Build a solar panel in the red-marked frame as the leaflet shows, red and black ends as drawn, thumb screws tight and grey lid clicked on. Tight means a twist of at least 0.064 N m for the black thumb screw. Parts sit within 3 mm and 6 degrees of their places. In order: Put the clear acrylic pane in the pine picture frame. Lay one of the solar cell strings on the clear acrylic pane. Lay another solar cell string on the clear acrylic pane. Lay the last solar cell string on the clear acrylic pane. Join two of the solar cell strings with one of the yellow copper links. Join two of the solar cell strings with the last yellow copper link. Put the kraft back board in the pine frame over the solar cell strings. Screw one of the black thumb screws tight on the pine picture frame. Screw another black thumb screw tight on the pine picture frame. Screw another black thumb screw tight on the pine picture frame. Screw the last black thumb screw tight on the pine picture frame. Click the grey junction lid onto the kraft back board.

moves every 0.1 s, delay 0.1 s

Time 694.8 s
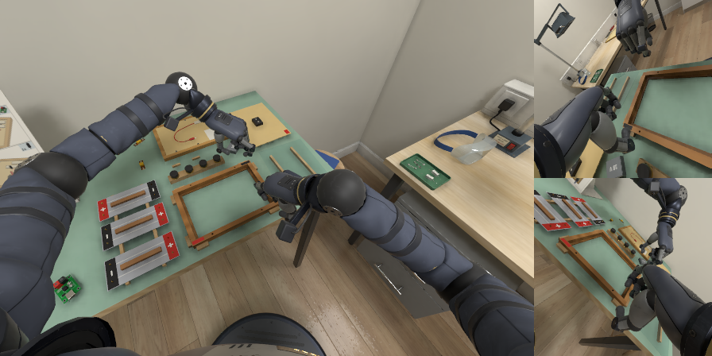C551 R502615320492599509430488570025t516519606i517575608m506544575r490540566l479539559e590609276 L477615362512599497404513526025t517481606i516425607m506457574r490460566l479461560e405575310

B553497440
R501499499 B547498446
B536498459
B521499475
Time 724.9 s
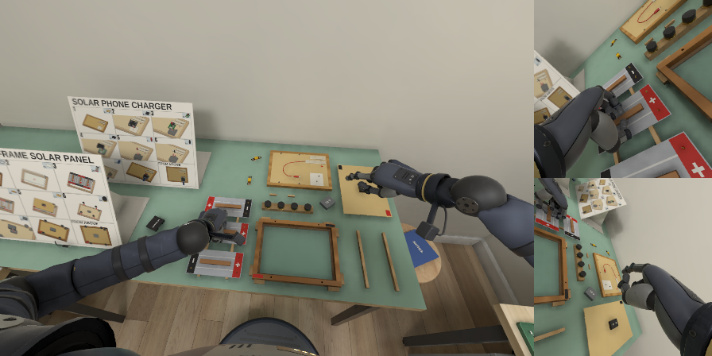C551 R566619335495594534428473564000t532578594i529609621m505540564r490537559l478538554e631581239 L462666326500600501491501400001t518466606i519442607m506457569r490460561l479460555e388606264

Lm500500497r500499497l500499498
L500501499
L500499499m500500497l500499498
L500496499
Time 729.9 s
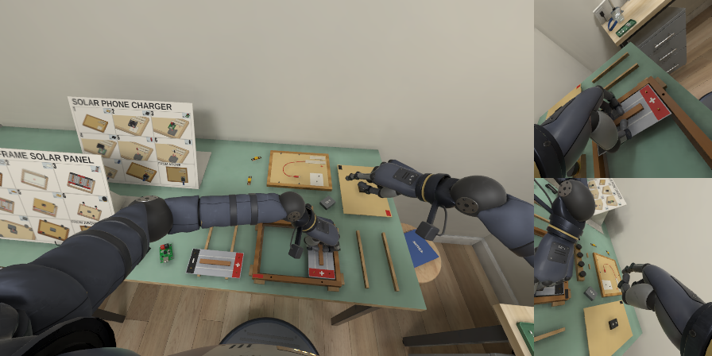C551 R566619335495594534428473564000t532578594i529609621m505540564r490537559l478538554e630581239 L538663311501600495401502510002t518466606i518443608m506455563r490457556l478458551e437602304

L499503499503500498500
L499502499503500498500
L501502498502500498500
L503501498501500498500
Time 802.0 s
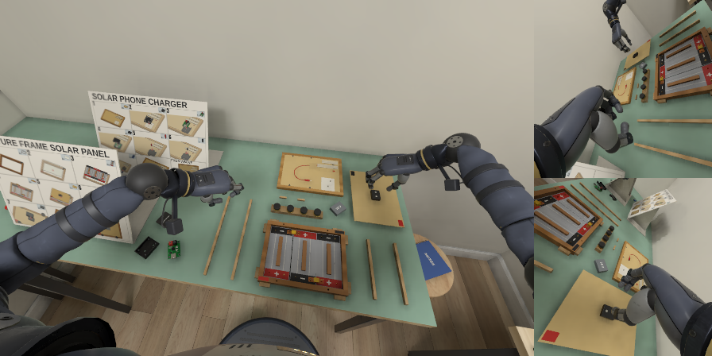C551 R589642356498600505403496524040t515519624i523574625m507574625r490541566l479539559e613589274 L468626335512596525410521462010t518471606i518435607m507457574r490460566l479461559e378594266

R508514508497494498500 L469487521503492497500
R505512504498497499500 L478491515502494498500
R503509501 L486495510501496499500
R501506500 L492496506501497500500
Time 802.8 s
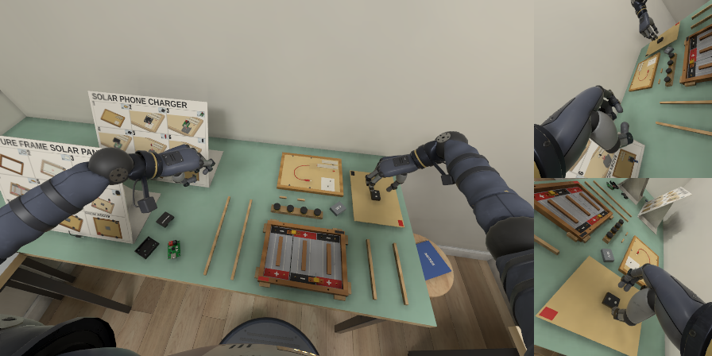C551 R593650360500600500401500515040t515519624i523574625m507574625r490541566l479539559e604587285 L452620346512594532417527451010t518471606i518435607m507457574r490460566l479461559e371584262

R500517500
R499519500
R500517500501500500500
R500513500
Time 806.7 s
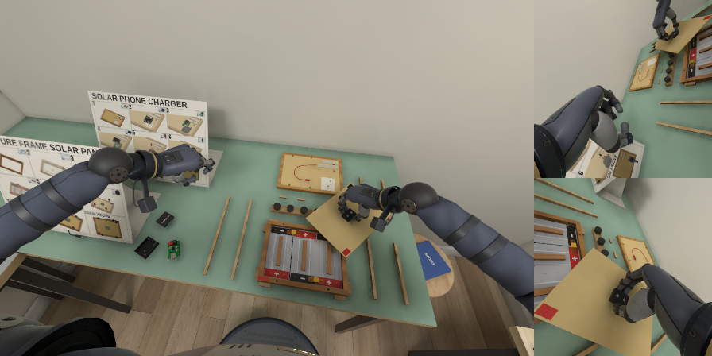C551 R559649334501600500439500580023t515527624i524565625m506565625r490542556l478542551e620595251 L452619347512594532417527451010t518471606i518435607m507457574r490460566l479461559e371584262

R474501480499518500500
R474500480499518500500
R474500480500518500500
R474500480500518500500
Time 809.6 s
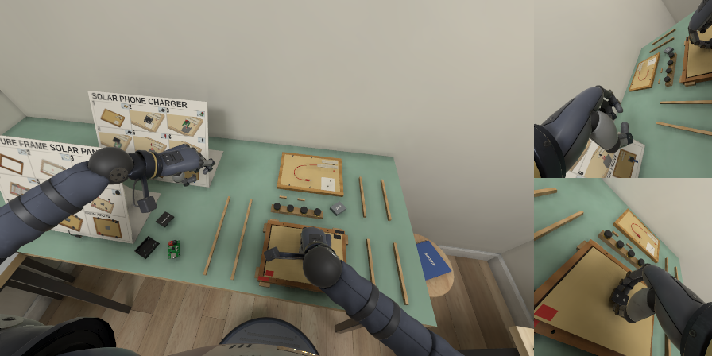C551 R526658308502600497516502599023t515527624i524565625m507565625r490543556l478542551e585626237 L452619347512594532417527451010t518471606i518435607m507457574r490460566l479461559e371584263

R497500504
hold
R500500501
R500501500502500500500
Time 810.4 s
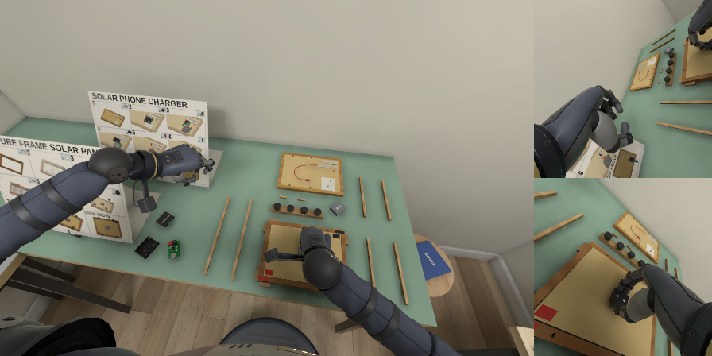C551 R525659309501600500516500599023t514526624i523564625m506564625r490543556l478542551e585626236 L452619347512594532417527451010t518471606i518435607m507457574r490460566l479461559e372584262

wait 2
Rt501509498i499496499m500496498
Rt501500500i500499500m500499500
Rt500498500i500501500m500501500
Rt500498500i500503500m500503500
Rt500497500i500504500m500504500
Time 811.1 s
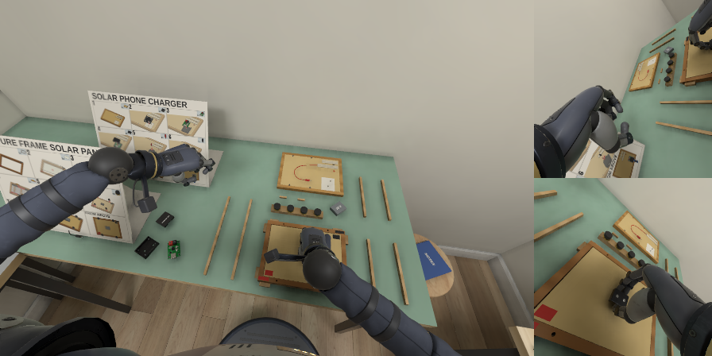C551 R525659308501600500516500599026t515524625i524565625m507565625r490543556l478542551e585626236 L452619347512594532417527451010t518471606i518435607m507457574r490460566l479461559e371584262

Rt500497500i500504500m500504500
R500501500t500498500i500503500m500503500r500499501l500499501
Ri500502500r500499502l501497503
Rm500501500r500498506l501498505
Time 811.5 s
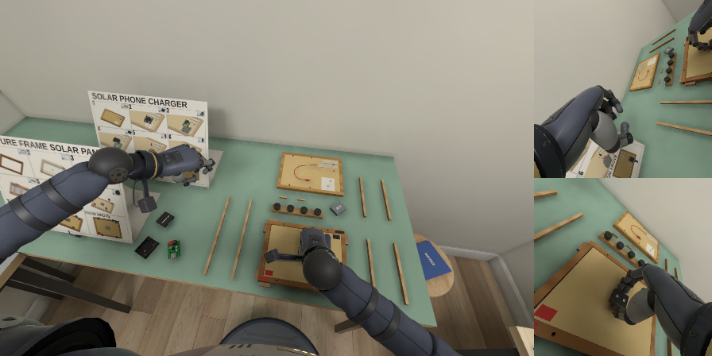C551 R525659308501600500516500599034t515521624i523570625m507570625r490542556l478542551e585626236 L452619347512594532417527451010t518471606i518435607m507457574r490460566l479461559e371584262

Rt500501500
Rr500499504l500500503
hold
Rt501500500r500500501
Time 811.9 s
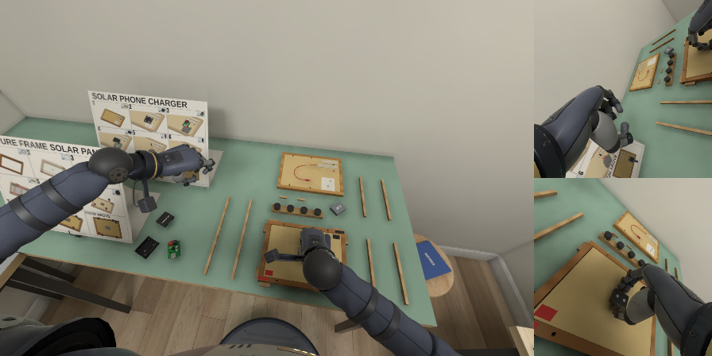C551 R525659308501600500516500599034t515522624i523571625m507571625r490540563l478540556e585626236 L452619347512594532417527451010t518471606i518435607m507457574r490460566l479461559e371584262

Ri500501500
hold
R500497500t501501500i501500500
R500490500
R501483502501499500500t500501500r500500501l501500501e503497507
R502479505500496500500i499500500r500500502l500500502
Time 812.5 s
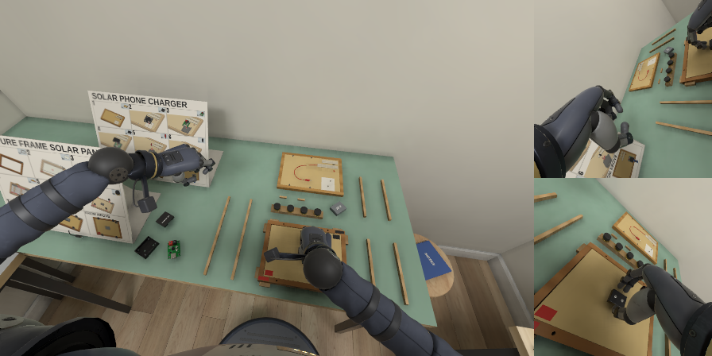C551 R525656308501600500515500599034t515522624i524571625m507571625r490540563l478540557e585626236 L452619346512594532417527451010t518471606i518435607m507457574r490460566l479461559e371584262

R505482510500491500500i499500500r500500502l500500502
R507490515500486500500r500500502
R509496519500484500500
R509498520500483501500l501500501
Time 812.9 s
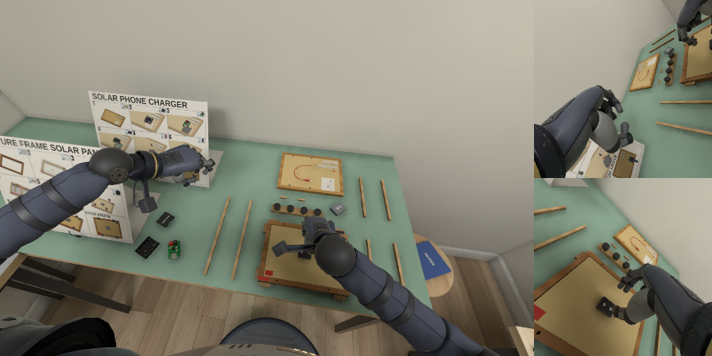C551 R528650314501600500500500600033t515523624i523571625m507571625r490540565l478540559e590623242 L452620347512594532417527451010t518471606i518435607m507457574r490460566l479461559e372584262

R509499520500482501500
R509499520500482500500
R509498520500483500500
R509498520500483501500
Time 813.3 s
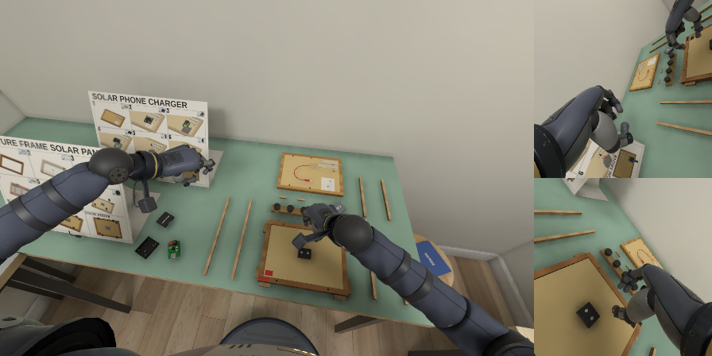C551 R531650322501600500473500596033t515523624i523571625m507571625r490540566l479540559e599617248 L452620347512594532417527451010t518471606i518435607m507457574r490460566l479461559e371584262

R509499520500483501500
R509499520500483501500
R509499519500483501500
R509498519500483500500
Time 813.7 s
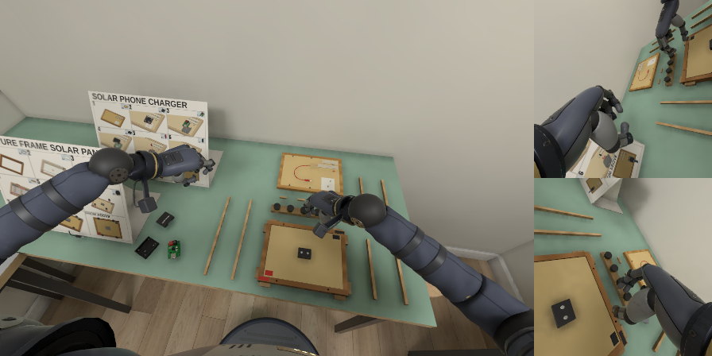C551 R535649331500600500449500586033t515523624i523571625m507571625r490540566l479540559e605610255 L452620347512594532417527451010t518471606i518435607m507457574r490460566l479461559e371584262

R509498520500483500500
R509499520500482501500
R508501518500484501500
R506503513500489500500
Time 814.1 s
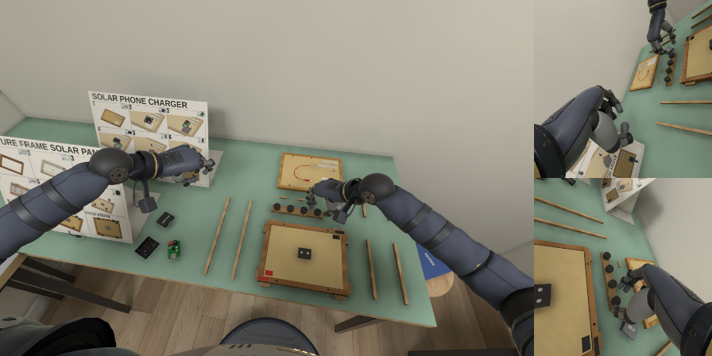C551 R539649341500600500427500568033t515523624i523571625m507571625r490540566l479540559e608602264 L452620346512594532417527451010t518471606i518435607m507457574r490460566l479461559e372584262

R503506508500493500500
R501508503
R500507500
R500504499
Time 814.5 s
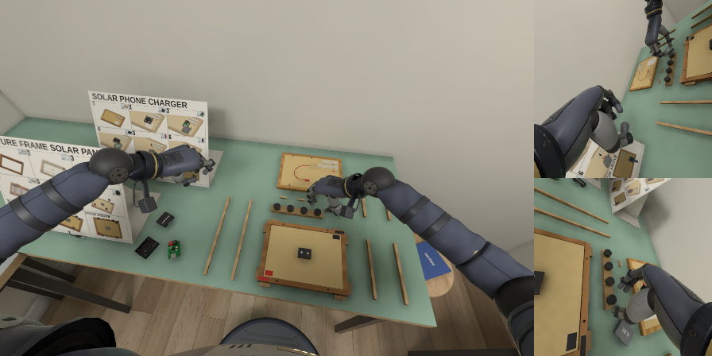C551 R540651343500600500423500563033t515523624i523571625m507571625r490540566l479540559e608602266 L452620346512594532417527451010t518471606i518435607m507457574r490460566l479461559e372584262

hold
hold
hold
R499506500
R498513499500499500500
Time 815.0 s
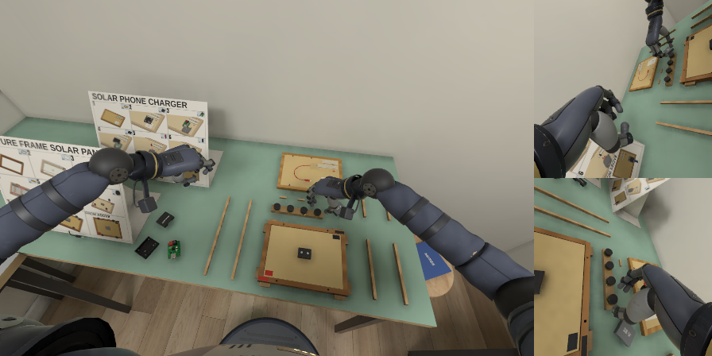C551 R540652343500600500423500563033t515523624i523571625m507571625r490540566l479540559e607602266 L452620347512594532417527451010t518471606i518435607m507457574r490460566l479461559e372584262

R498515499
R499513500
R500510500
R500507500
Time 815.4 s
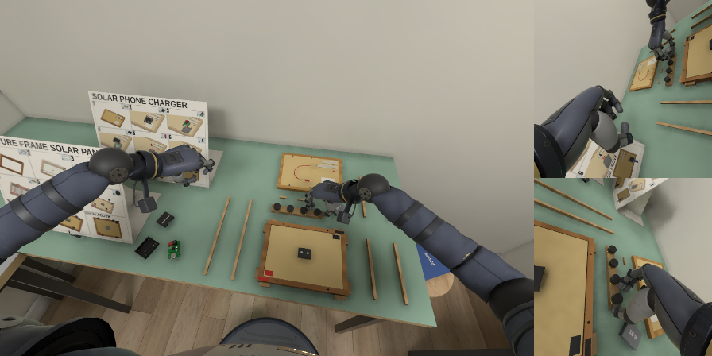C551 R539658343500600500422500563033t515523624i523571625m507571625r490540566l479540559e606604265 L452620346512594532417527451010t518471606i518435607m507457574r490460566l479461559e372584262

hold
hold
hold
Rt500505500i500496500m500495500
hold
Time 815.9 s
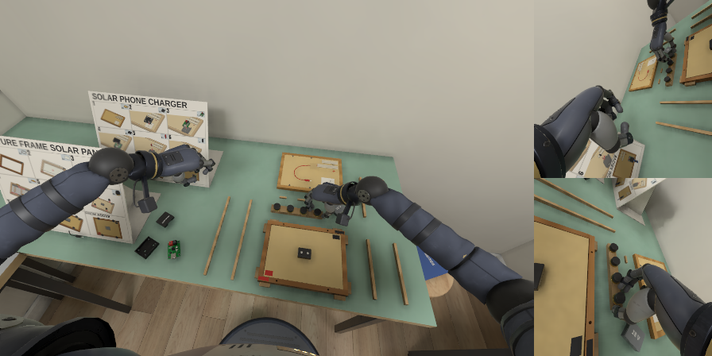C551 R539659343500600500422500563033t515523624i523570625m507571625r490540566l479540559e605604265 L452620347512594532417527451010t518471606i518435607m507457574r490460566l479461559e371584262

Rt500505500i500496500m500495500
Rt500504500i500496500m500495500
Rt500504500i500496500m500495500
Rt500499500i500496500m500495500
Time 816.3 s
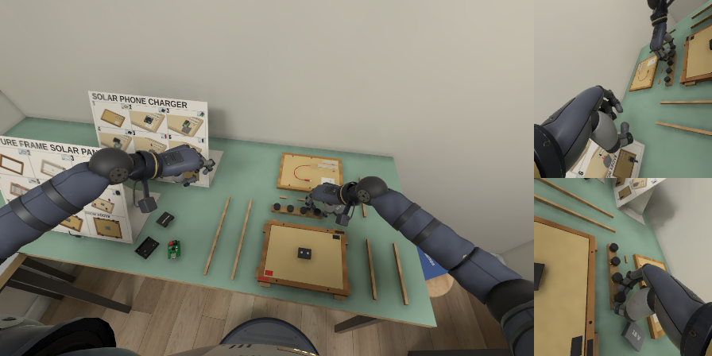C551 R539660343500600500422500563021t515529625i523565625m507564625r490540566l479540559e605604265 L452620347512594532417527451010t518471606i518435607m507457574r490460566l479461559e372584262

Ri500495500m499500500
Ri500495500
Rt500501500i500497500
Rt500508498i500499499m500496499
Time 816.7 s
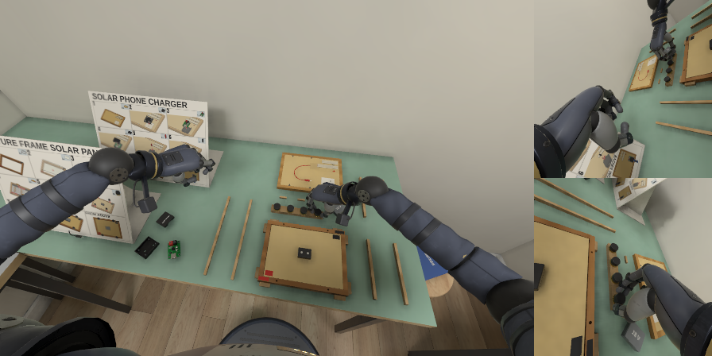C551 R539659343500600500422500563021t515526625i524560626m506563626r490540566l479540559e605604265 L452620347512594532417527451010t518471606i518435607m507457574r490460566l479461559e372584262

Rt501512497i499497498m500494498r500500497l500500497
Rt501509498i499497499
Rt501509498i499496498r500500497
Rt501510498i499495498m500495498r500500497l501501498
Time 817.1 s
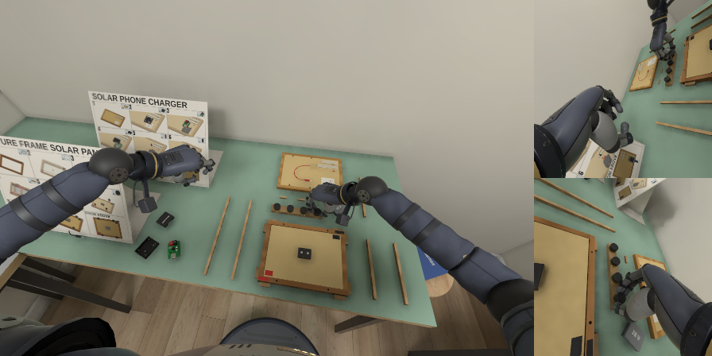C551 R539659343500600500422500563018t515529624i523561625m506562625r490540563l479540557e605604265 L452620346512594532417527451010t518471606i518435607m507457574r490460566l479461559e372584262

Rt501511497i499494498m500494498l501501498
Rr500500497l500501498
Rr500501497l500500498
Rl500500498
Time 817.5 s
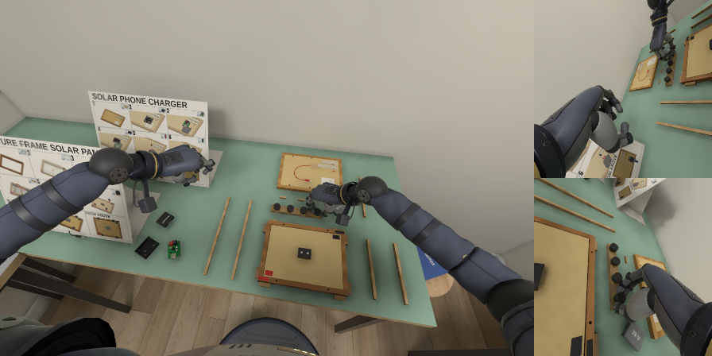C551 R539659343500600500422500563017t515529624i523561625m506561625r490541559l479541554e605604265 L452620347512594532417527451010t518471606i518435607m507457574r490460566l479461559e372584262

Rr500501497l500501498
R500496500
R500490500
R502485497r500501499l500500499
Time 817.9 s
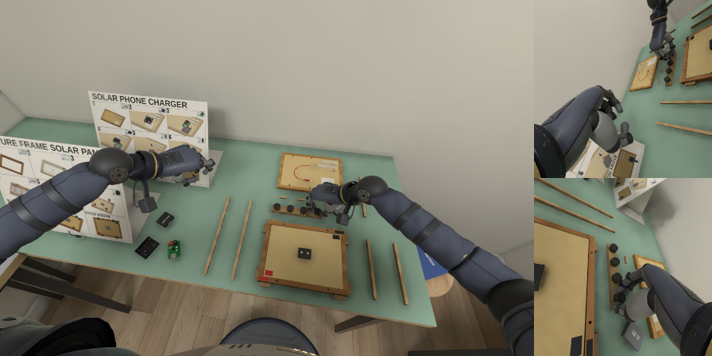C551 R539658343500600500422500563017t515529624i523561625m506561625r490541557l478542552e606604265 L452620346512594532417527451010t518471606i518435607m507457574r490460566l479461559e372584262

R504482490
R509482480
R513484469
R514489468r499501499e524486476
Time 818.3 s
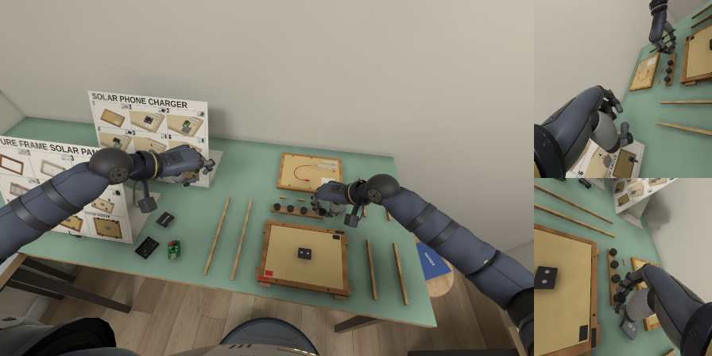C551 R543650334500600500422500563017t515529624i523561625m506561625r490542556l478542551e613600259 L452620346512594532417527451010t518471606i518435607m507457574r490460566l479461559e372584262

R511496475
R506503485
R502507494
R500507499
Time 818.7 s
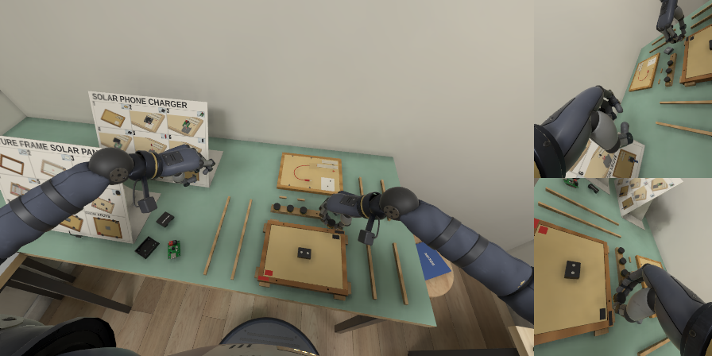C551 R546650327500600500422500563017t515529624i523561625m506561625r489543556l478542551e618597254 L452620347512594532417527451010t518471606i518435607m507457574r490460566l479461559e371584263

hold
hold
hold
hold
hold
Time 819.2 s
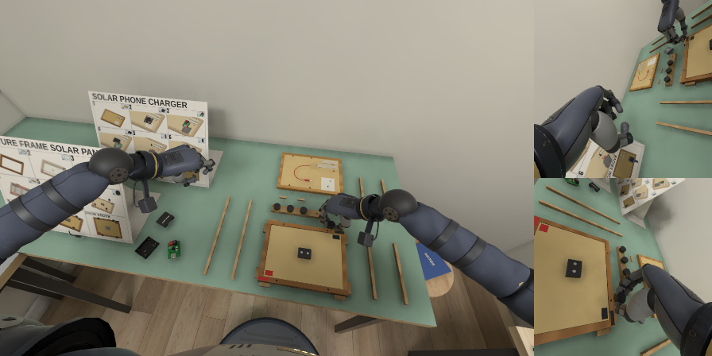C551 R546651327500600500422500563017t515529624i523561625m506561625r489543556l478542551e618598253 L452620347512594532417527451010t518471606i518435607m507457574r490460566l479461559e371584262

R500504500
R500508499
R500509499
R500507500
R500505500
